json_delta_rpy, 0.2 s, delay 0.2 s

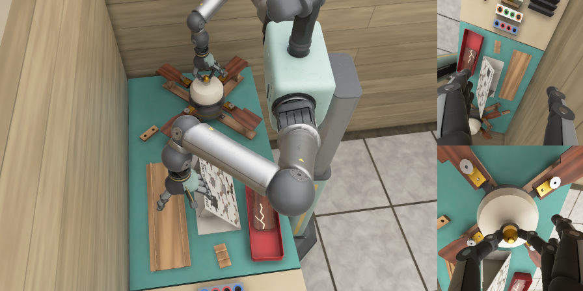R 349 -379 236, -7 0 -100, -94 -33 7, 20, tips 0 -20 144, 23 77 145, 0 18 146, -23 78 145. L 407 381 519, 0 0 -100, 94 35 0, 126, tips 0 76 145, 23 -74 147, 0 -74 147, -23 -74 147. Base. Camera 313 895 1565, -1 -56 -83, -100 2 0

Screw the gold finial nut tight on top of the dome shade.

{"right": {"position": {"x": -1.5, "y": 0.1, "z": -0.2}, "rotation": {"roll": -0.1, "pitch": 0.1, "yaw": -24.9}, "grip": 0.04}}
